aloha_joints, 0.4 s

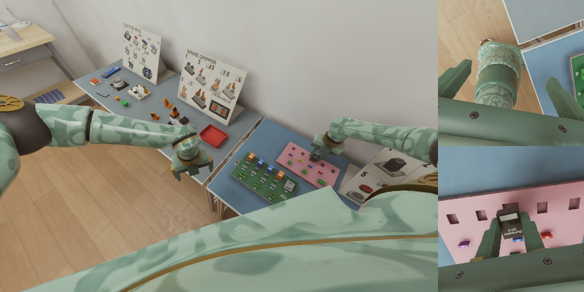R joints 24 70 -59 68 98 -60 63, 314 -577 51, 0 -1 -100, -79 -62 0, 29. L joints 86 4 -121 95 -118 70 -105, 348 -8 156, 0 0 -100, 0 -100 0, 110. Torso joints 554. Base. Camera 86 -22 700, 54 -17 -83, -30 -96 0
[1.501, 0.074, -2.106, 1.652, -2.055, 1.224, -1.837, 1.00, 0.424, 1.216, -1.036, 1.191, 1.717, -1.052, 1.107, 0.26, 0.554, 0.000, 0.000, 0.000]

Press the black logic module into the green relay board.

[1.501, 0.074, -2.106, 1.652, -2.055, 1.224, -1.837, 1.00, 0.365, 1.352, -1.028, 1.480, 1.659, -1.041, 0.646, 0.00, 0.554, 0.000, 0.000, 0.000]
